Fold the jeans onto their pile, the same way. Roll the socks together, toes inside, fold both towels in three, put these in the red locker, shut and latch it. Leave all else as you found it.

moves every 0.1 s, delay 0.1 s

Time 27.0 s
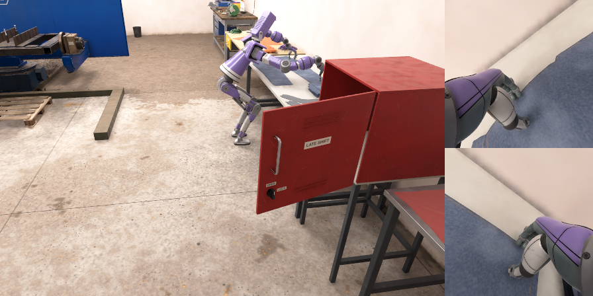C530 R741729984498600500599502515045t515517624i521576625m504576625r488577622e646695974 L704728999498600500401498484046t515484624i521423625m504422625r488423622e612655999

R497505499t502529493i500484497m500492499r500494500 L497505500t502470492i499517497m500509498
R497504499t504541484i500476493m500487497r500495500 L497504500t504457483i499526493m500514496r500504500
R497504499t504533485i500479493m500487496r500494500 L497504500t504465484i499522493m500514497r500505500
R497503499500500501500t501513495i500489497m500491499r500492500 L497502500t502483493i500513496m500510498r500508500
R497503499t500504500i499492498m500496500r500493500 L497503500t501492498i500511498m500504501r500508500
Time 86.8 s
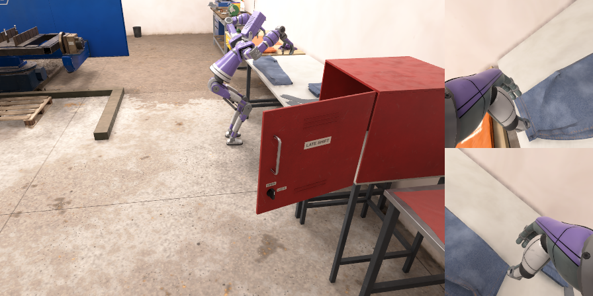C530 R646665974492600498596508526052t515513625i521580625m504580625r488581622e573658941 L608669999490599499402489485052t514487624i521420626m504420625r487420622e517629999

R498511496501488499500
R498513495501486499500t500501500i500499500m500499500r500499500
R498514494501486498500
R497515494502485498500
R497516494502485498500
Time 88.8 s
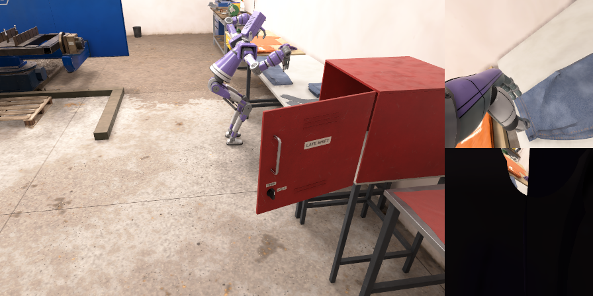C530 R641699962501600507522493597049t515515625i521578625m504579625r488579622e577690941 L608669999490599499402489485052t514487624i521420626m504420625r487420622e517629999

R498519493501485500500
R498521494501485500500
R499523495501485500500
R500525496501485500500m500499500
R500529497501487499500
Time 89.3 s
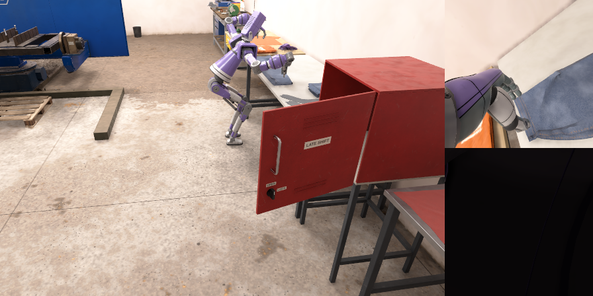C530 R641711959499600510494490599048t515516625i521578625m504578625r488578622e578687940 L608669999489599499402489485052t514487624i521420626m504420625r487420622e517629999

R500532498501490499500e500493499
R500531499500494500500e498492499
R500526500e500496499
R500515501
R500505500
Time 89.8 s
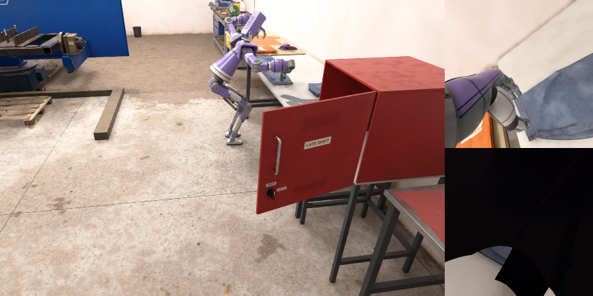C530 R640725959498599510484490598047t515516625i521578625m504578625r488578622e578685940 L608670999489599499402489485052t514487624i521420626m504420625r487420622e517629999

hold
hold
R500501500
R501505501
R501509501
R500507501
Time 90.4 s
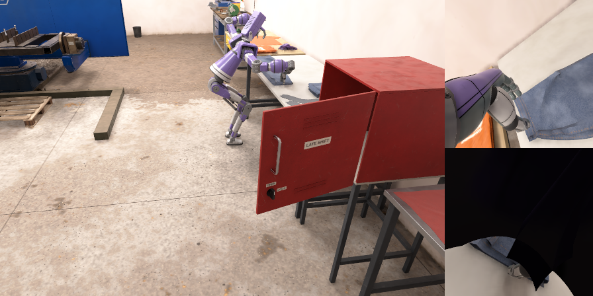C530 R641727959498599510484490598047t515516625i521578625m504578625r488578622e578685940 L608669999489599499402489485052t514487624i521420626m504420625r487420622e517629999

R500505501
R500503501
R500504500
hold
R500503500
hold
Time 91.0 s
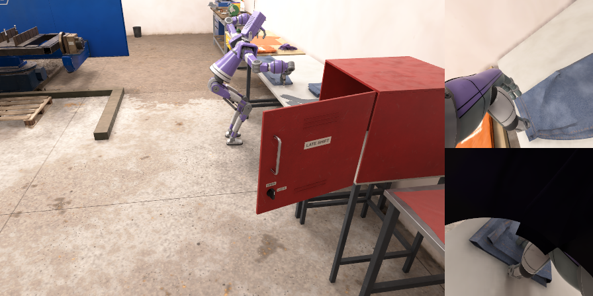C530 R641728959498600509484491598047t515515624i521578625m504578625r488578622e578686940 L608669999489599499402489485052t514487624i521420626m504420625r487420622e517629999

Rt499501500
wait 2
R500503500500500500500
R500504501497500499500
hold
R500503500499500500500m500501500
Rt499502500
R500503500
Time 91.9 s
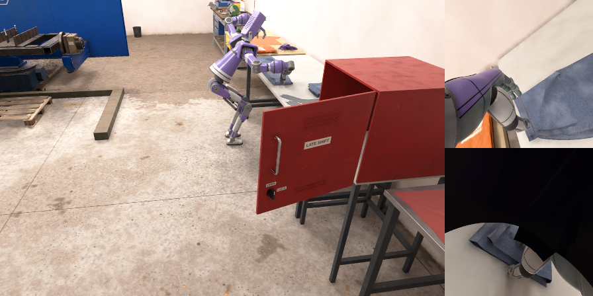C530 R641728959499600506484494599047t515516624i521578625m504578625r488578622e577686940 L608669999490599499402489485052t514487624i521420626m504420625r487420622e517629999

Ri499500500
hold
R500504500t498501499
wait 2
Rt499501500
Rm500501501
Rt500500501
hold
Rt501505500i500497500m500499500r500495500
R500504501t502519497i500489499m500495499r500494500
R500504502t504534490i500481496m500490497
R500503502t505540484i500475493m500486497r500495500
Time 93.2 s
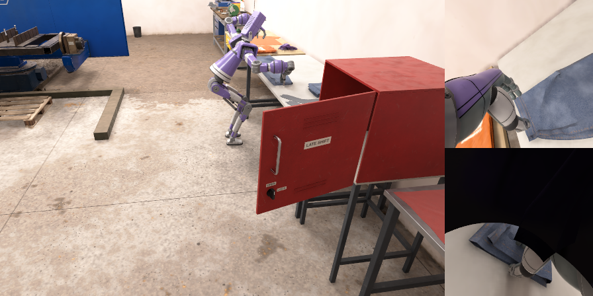C530 R641728960499600507484493598031t515528623i521573625m504575624r488574622e577687940 L608669999490599499402489485052t514487624i521420626m504420625r487420622e517629999

Ri500478493m500487497r500494500
R499503501t501509497i499487497m500491499r500493500
R499503501t499500502i499491499m500496501r500494500
R499503501t499495504i499494499r500494500
R500504501t499495503i500495499r500496500
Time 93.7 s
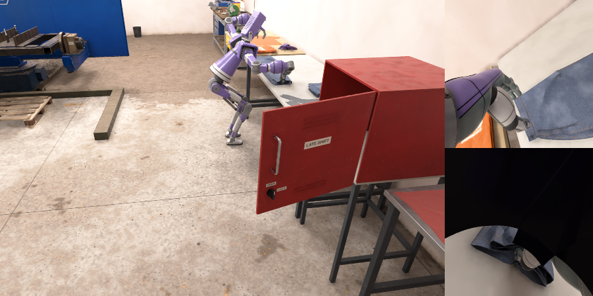C530 R641728961499600507484493599000t517548618i521561624m504562623r488564622e577688940 L608669999490599499402489485052t514487624i521420626m504420625r487420622e517629999

R500504501t499490504i500499500m500501501r500500499
R499504501t498488504i500502502m500502502
R499504501t498488504i500504502r500502500
R499504501t499493503m500503502r500499500
R500504502t500506499i500498499m500499500r500495500
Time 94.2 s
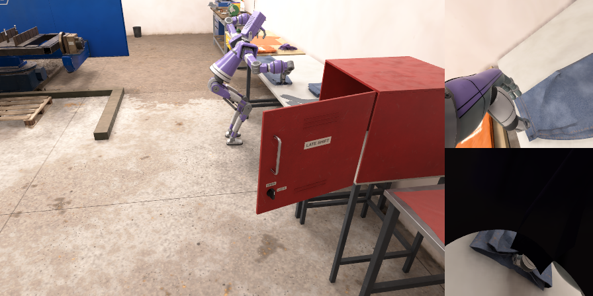C530 R640728961499600507484493599008t516537623i520559624m504561624r488563621e577688940 L608669999490599499402489485052t514487624i521420626m504420625r487420622e517629999

Rt502520492i500490496m500495498
R499504502t504533482i499482492m501491496
R499503502t505532480i499480491m501490496r500498500
R499504502t505530482
R500504502i502479491
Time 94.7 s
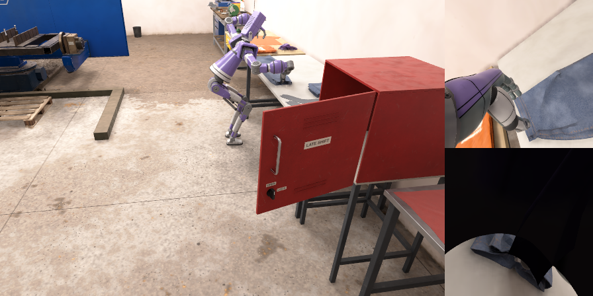C530 R640728962499600506484494599000t515546620i518558623m504558623r488558621e577689940 L608669999490599499402489485052t514487624i521420626m504420625r487420622e517629999

R500504502m500491497r500499500
Rt506530481i503478490r500498500
R499504501i504477490m501490496
Rt504530481i502476489r500498500
Ri499475489m500491496
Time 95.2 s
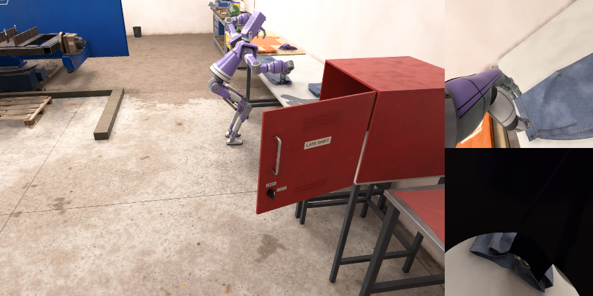C530 R640728963500600506484494599000t518548620i520560625m505556623r488555621e577689940 L608669999489599499402489485052t514487624i521420626m504420625r487420622e517629999

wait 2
Ri500474488m501491496r500499500
Rt504529481
hold
Rr500499500
Ri498473488
Rm501490496
Ri498473487r500499500
Rt503529481i498472487
Rm500490495r500499500
Rr500499500
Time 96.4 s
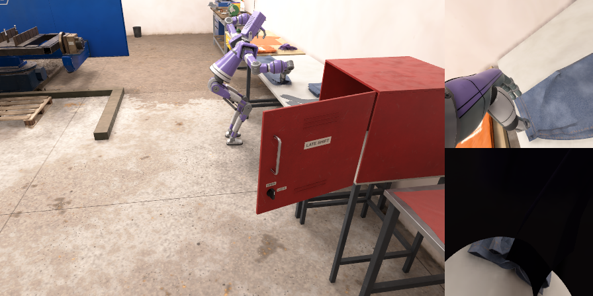C530 R640728963499600507484493598000t519550620i522560626m504554624r488552622e577689940 L608669999490599499402489485052t514487624i521420626m504420625r487420622e517629999

Rt502530481r500498500
Rt503530480i497472486
hold
Ri497471486
hold
hold
hold
hold
hold
hold
Rm501489494
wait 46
R500502500
R500497501
R499492503499500500500
R499487504
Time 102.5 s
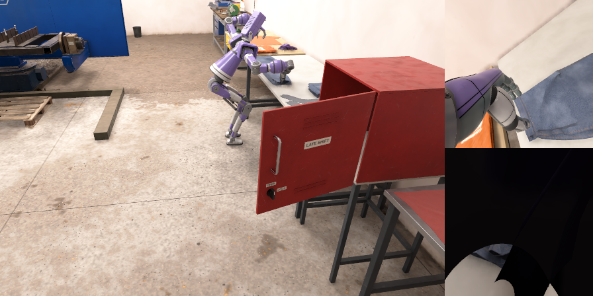C530 R640727964499600506484494599000t518550620i522560626m505554624r488552622e577689940 L608669999489599499402489485052t514487624i521420626m504420625r487420622e517629999

R499485504499500500500
R499484503
R499484503
R499484504
R500487503
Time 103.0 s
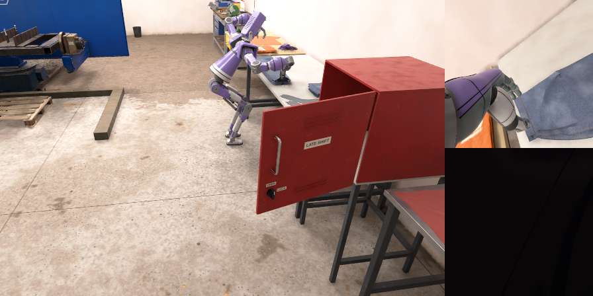C530 R640719965499600505484495599000t518551620i522561626m505554624r488551622e577686940 L608669999489599499402489485052t514487624i521420626m504420625r487420622e517629999

R500491502
hold
hold
hold
hold
hold
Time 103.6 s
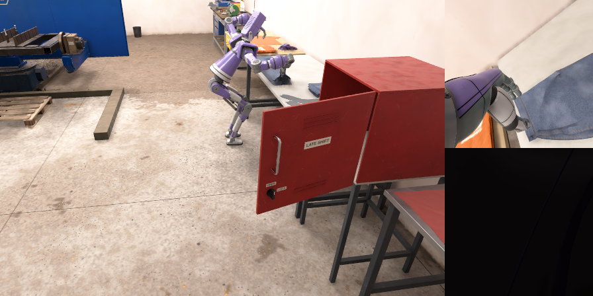C530 R639716966499600505484495599000t518551620i522560626m505554624r488551622e577685940 L608669999489599499402489485052t514487624i521420626m504420625r487420622e517629999

hold
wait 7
R500499501499501500500
R501498503
R501497505
R502496507e503501501
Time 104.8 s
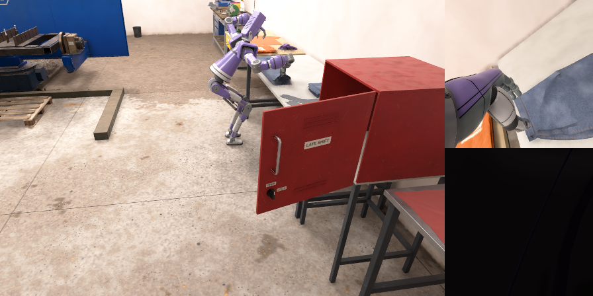C530 R640715967499600504485496599000t518551620i522560626m505554624r488551622e577685940 L608669999489599499402489485052t514487624i521420626m504420625r487420622e517629999

R502495509499500499500e503503501
R503494510e503502501
R503493512499500498500e505501501
R504491515499500498500e506502502
R504491516498500498500e507501502
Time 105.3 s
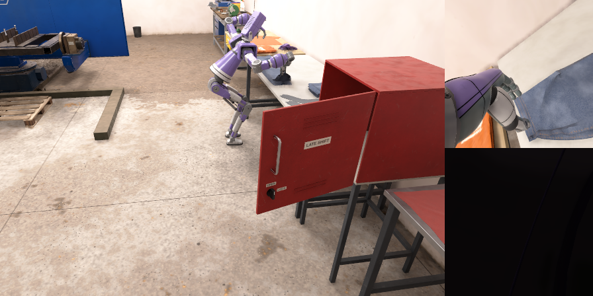C530 R641712972501600502485498599000t518551620i522560626m505554624r488551622e580686941 L608669999489599499402489485052t514487624i521420626m504420625r487420622e517629999

R504490516e508498502
R503489516499500499500e508498502
R503489516499500498500e507499502
R502489517498499498500e509501503
R502487518498499498500
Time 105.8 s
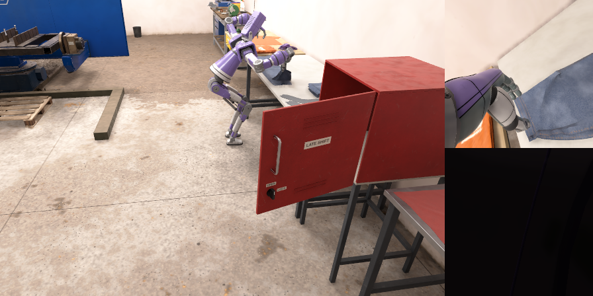C530 R643706981504600499485501599000t518551620i522560626m505554624r488551622e584685942 L608669999489599499402489485052t514487624i521420626m504420625r487420622e517629999

R502485519499499498500
R502484521499499498500e515503506
R501482523498499498500e516497506
R500480524498499497500e517496507
R498479524498499497500e517493507
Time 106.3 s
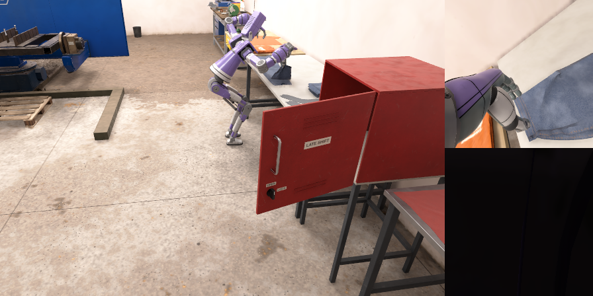C530 R644698992508600495483506598000t518551620i522560626m505554624r488551622e593686945 L608669999489599499402489485052t514487624i521420626m504420625r487420622e517629999

R497479524498498497500e515490506
R496478523498498497500e514487506
R494478522498499497500e514485507
R492478521498500498500e512485506
R491479520498500498500e508482504
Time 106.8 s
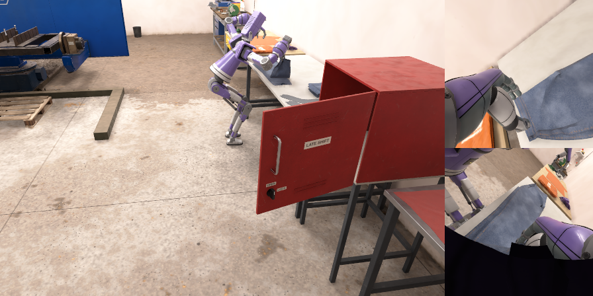C530 R642686999513599491481512597000t518551620i522560626m505554624r488551622e601679949 L608669999489599499402489485052t514487624i521420626m504420625r487420622e517629999

R491480518498500497500e507481504
R491482516499501497500e504481503
R490484514499501498500e503483502
R490485512498501498500e502482502
R490487510498502498500e500484502 Le500500500
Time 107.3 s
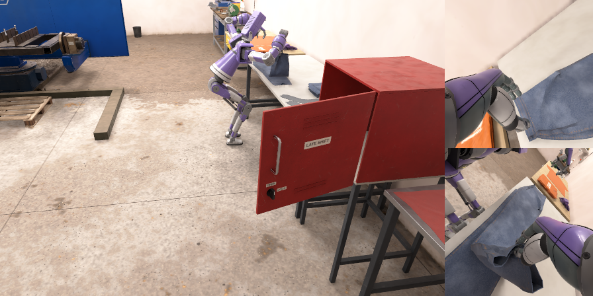C530 R637677999517598487482516597000t518551620i522560626m505554624r488551622e603669951 L608670999489599499402489485052t514487624i521420626m504420625r487420622e517629999

R491488509499502498500e498485501
R492491507499502499500e498487501
R493491506499502499500e497488500
R494493505e497490500
R495495503500501499500e498494500
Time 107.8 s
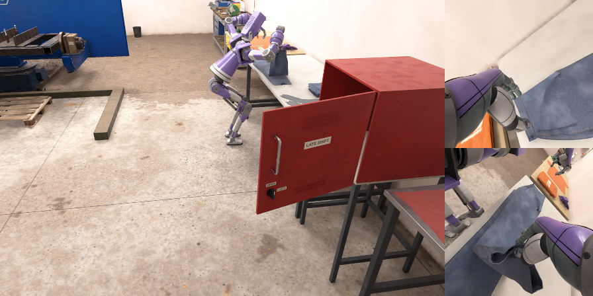C530 R633671999519597483487520597000t518551620i522560626m505554624r488551622e602662951 L608669999489599499402489485052t514487624i521420626m504420625r487420622e517629999

R496496502499501499500e498494500
R497497501
R498498501500501500500
hold
hold
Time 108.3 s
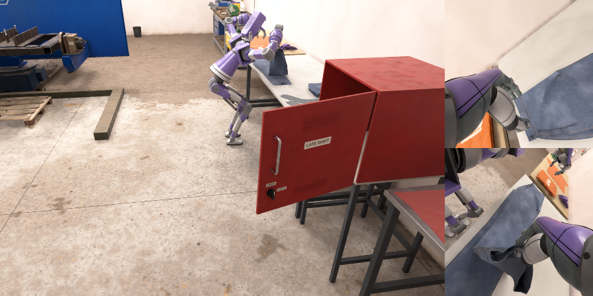C530 R631669999520596482488520597000t518551620i522560626m505554624r488551622e602661951 L608669999489599499402489485052t514487624i521420626m504420625r487420622e517629999

hold
hold
hold
hold
hold
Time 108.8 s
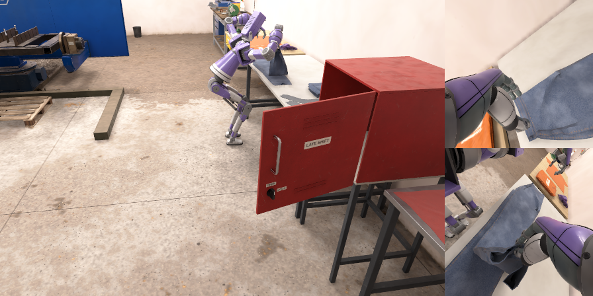C530 R631669999520596482488520597000t518551620i522560626m505554624r488551622e602661951 L608669999489599499402489485052t514487624i521420626m504420625r487420622e517629999

hold
R499500509498500500500
R497500519497500500500
R496500527496501500500
R495500532495501500500
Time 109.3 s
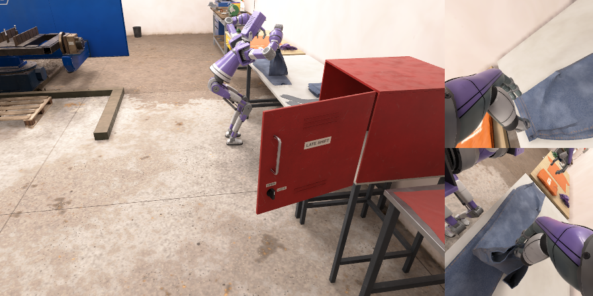C530 R630669999520596479489523597000t518551620i522560626m505554624r488551622e607658955 L608669999489599499402489485052t514487624i521420626m504420625r487420622e517629999

R495500535494501500500
R495500535494501500500e521481527
R495501535495501500500
R494501534495501501500
R494503533495500501500
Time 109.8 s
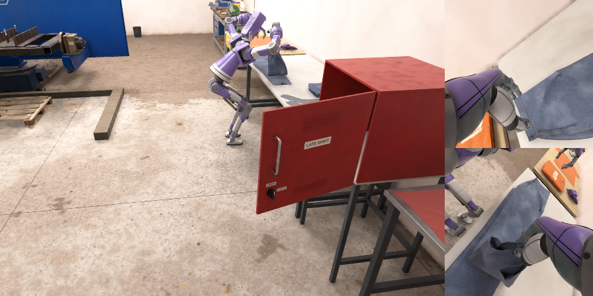C530 R628669999519593469490533594000t518551620i522560626m505554624r488551622e618649971 L608669999489599499402489485052t514487624i521420626m504420625r487420622e517629999

R495506533496500501500
R495509532497500501500e513490529
R495512532496500502500e512490531
R495515532496501502500
R495517532496501501500
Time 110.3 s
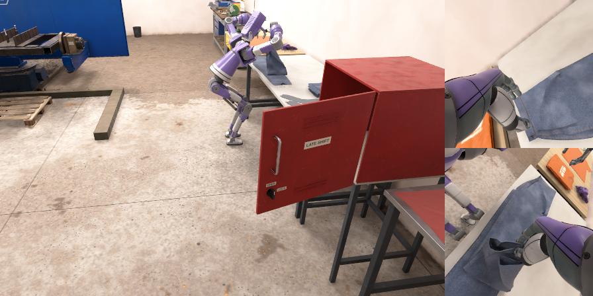C530 R625674999516591461490541591000t518551620i522560626m505554624r488551622e626644988 L608669999489599499402489485052t514487624i521420626m504420625r487420622e517629999

R496517530496500501500
R496517530496500501500
R496518529496500502500
R496519528497500502500
R496520527497500501500e505502530
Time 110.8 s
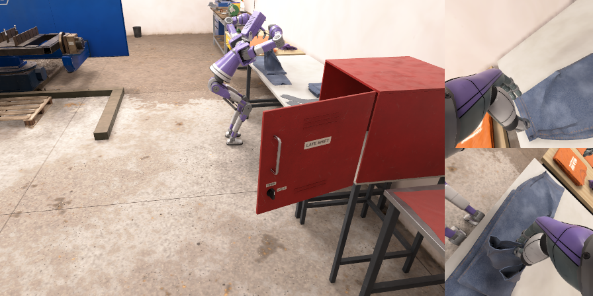C530 R623683999512588454489548587000t518551620i522560626m505554624r488551622e631644999 L608669999489599499402489485052t514487624i521420626m504420625r487420622e517629999

R495521527496500501500e503500530
R495523526496500502500
R496524525496500502500
R497526524496500501500
R497525522497500501500
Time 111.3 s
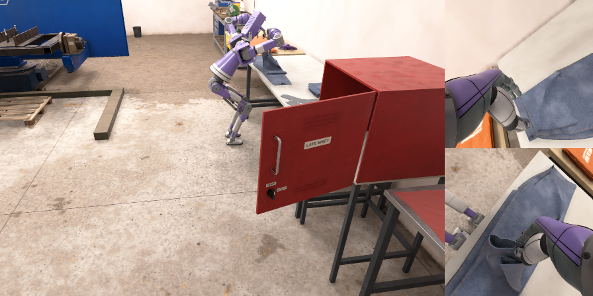C530 R621695999510584447487554583000t518552620i522560626m505554624r488551622e633647999 L608669999489599499402489485052t514487624i521420626m504420625r487420622e517629999

R497526521497500500500
R497526519497500500500
R497527518498500500500
R497530518498500499500e498511522
R497530516498500499500e498514522
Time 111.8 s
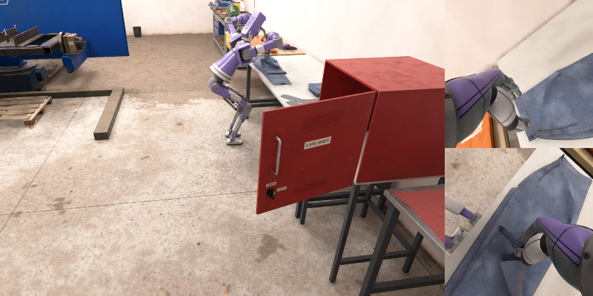C530 R619710999509581442487559580000t518552619i522560626m505554624r488551622e633654999 L608669999489599499402489485052t514487624i521420626m504420625r487420622e517629999

R497529514498500499500e500525519 Le500500500
R498526512498500500500e500524517
R499518508e499515512
R499509504
R499503501
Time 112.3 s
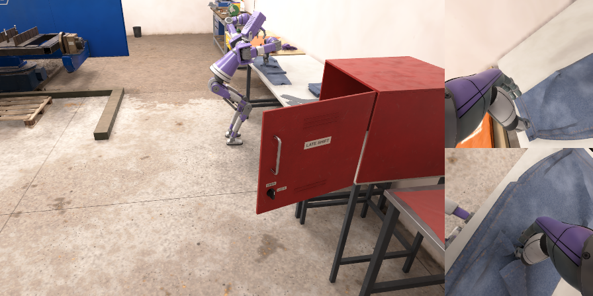C530 R618722999509579439488562578000t518552619i522560626m505554624r488551622e633663999 L608669999489599499402489485052t514487624i521420626m504420625r487420622e517629999

hold
hold
Rt503528481i497471486
R500499500501500500500t502519489i497477490m500493496r500502500
Rt499500500i498489496m500499499r500505500
R500499500501500500500t499486504i501497499m500503501r500507500
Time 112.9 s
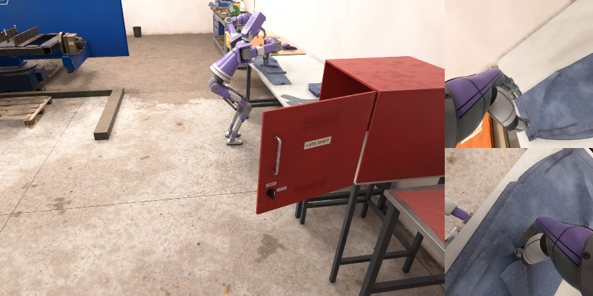C530 R618723999509580440488561579000t517551620i518562627m504554624r488553622e633663999 L608669999489599499402489485052t514487624i521420626m504420625r487420622e517629999

R500500501502500500500t498480505i503499499m500507502r500508500
Rt497482504i501497498m500505501r500504500
R500499500501500500500t499487502i500504500m500506501r500505500
R500499500502500500500t500497500i500502500m500502500r500502500
Rt500497500i500506501m500504500r500505500
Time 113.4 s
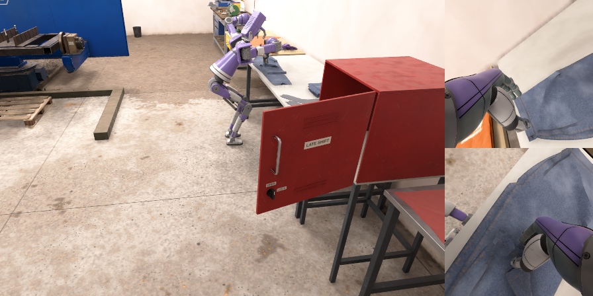C530 R618722999510581442488558580018t515529625i521562625m504563626r488562622e634663999 L608669999489599499402489485052t514487624i521420626m504420625r487420622e517629999

R500500500501500501500t500500499i500502500m500502500r500503500
R500500501501500501500t500496500i500505500m500505500r500505500
R500499501502500500500t500497500
hold
hold
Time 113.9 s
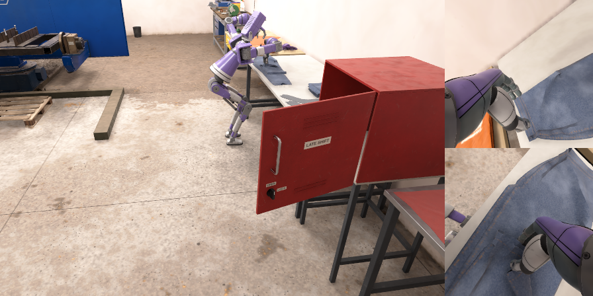C530 R618722999509583445488556582027t515526624i521568625m504568626r488568622e634664999 L608669999489599499402489485052t514487624i521420626m504420625r487420622e517629999

hold
hold
hold
hold
hold
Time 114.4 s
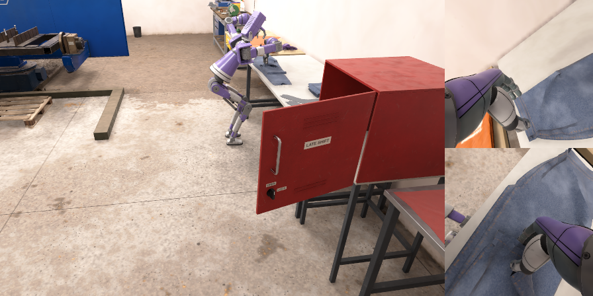C530 R618722999509583445488556582027t515526624i521568625m504568626r488568622e634664999 L608669999489599499402489485052t514487624i521420626m504420625r487420622e517629999

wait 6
R498500498504500501500t500498500i500502500m500502500r500502500
R497499495508500502500
R496497493511500502500t500495500i500504500m500504500r500504500
R496497492514500503500t500498500i500502500m500502500r500502500
R497497493515500503500t500495500i500505500m500505500r500505500
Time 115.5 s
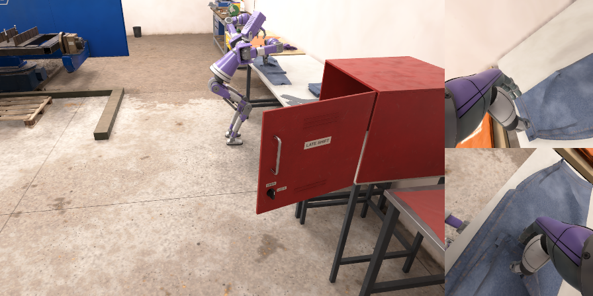C530 R616722999507591458486542590034t515522624i521571626m504572626r488572622e637666999 L608669999490599498402489485052t514487624i521420626m504420625r487420622e517629999

R499498493515500503500t500498500i500502500m500502500r500502500e505508467
R500499494515500503500t500494500i500506500m500506500r500506500
R501500494515500503500t500498500i500502500m500501500r500502500
R503501494516500503500t500495500i500504500m500504500r500504500
R505501495516500503500t501498500i500501500m500501500r500501500
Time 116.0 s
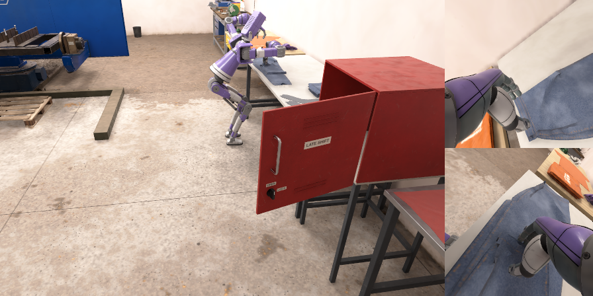C530 R616721999502599485485515598045t514517624i521577626m504577626r487577622e639673999 L608669999489599498402489485052t514487624i521420626m504420625r487420622e517628999

R507502495515500503500t501496500i500503500m500504500r500504500
R508502496515500503500t500498500m500502500r500502500
R510502498514500502500t500497500i500503500m500503500r500503500
R512502500512500502500
R514501505508500502500
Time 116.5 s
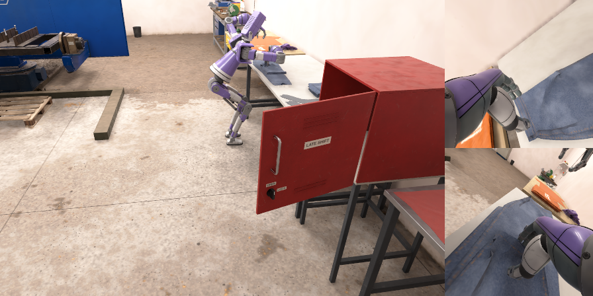C530 R621722999498599512484488598053t515513624i521581626m504581626r487581622e636684998 L608669999490599499402489485052t514487624i521420626m504420625r487420622e517628999

R516500510504500501500
R519500516502500500500
R520500519e504499516
R519500520501500500500e504499518
R517500520e503501518
